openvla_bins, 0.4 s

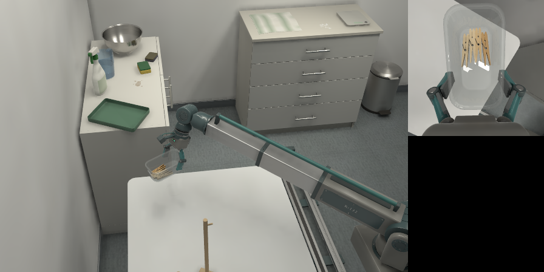R -134 110 1829, -30 86 41, -62 -50 61, 89. Base. Camera 1388, 0 -77 -64

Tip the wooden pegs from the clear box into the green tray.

128 128 128 128 128 128 223 127 69 135
